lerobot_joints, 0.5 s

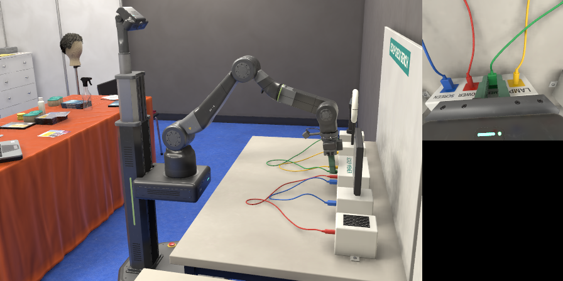R joints 6 53 53 1 66 -4, 723 -128 857, 13 0 -99, 3 100 1, 19. Torso joints 350. Base. Camera 690 -1828 1472, -25 93 -28, 97 25 -3
{"j1.pos": 5.7, "j2.pos": 53.0, "j3.pos": 53.4, "j4.pos": 1.0, "j5.pos": 66.0, "j6.pos": -4.3, "grip.pos": 17, "t1.pos": 350.0, "forward.pos": 0.0, "left.pos": 0.0, "turn_left.pos": 0.0}

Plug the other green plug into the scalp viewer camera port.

{"j1.pos": 5.7, "j2.pos": 52.7, "j3.pos": 54.2, "j4.pos": 0.9, "j5.pos": 63.8, "j6.pos": -4.2, "grip.pos": 9, "t1.pos": 349.9, "forward.pos": 0.5, "left.pos": -0.1, "turn_left.pos": 0.0}
